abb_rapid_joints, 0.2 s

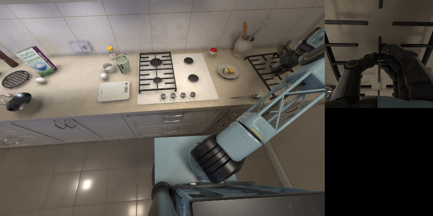R joints 59 59 19 54 -13 63 41, 665 -692 48, 13 -2 -99, 7 -100 3, 0, tips 0 -11 175, 30 12 177, 0 13 178, -30 11 179. Torso joints 486. Base. Camera 7 198 713, 49 -2 -87, -5 -100 0
MoveAbsJ [58.5,58.6,19.0,53.8,-12.5,63.4,41.4], vmax, fine, tool0;
g_MoveTo 0.5;
Set_thumb [0.0,-11.0,174.9];
Set_index [30.3,12.2,176.9];
Set_middle [0.0,12.8,177.6];
Set_ring [-30.3,10.6,178.5];
Set_torso [485.7];
Set_base [0.0,0.0,0.0];

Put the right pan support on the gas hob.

MoveAbsJ [59.7,54.1,18.5,57.6,-12.3,64.6,41.5], vmax, fine, tool0;
g_MoveTo 0.0;
Set_thumb [0.0,15.8,159.8];
Set_index [30.3,-1.6,171.1];
Set_middle [0.0,-2.0,171.0];
Set_ring [-30.3,-6.4,170.5];
Set_torso [486.6];
Set_base [0.1,0.0,0.0];
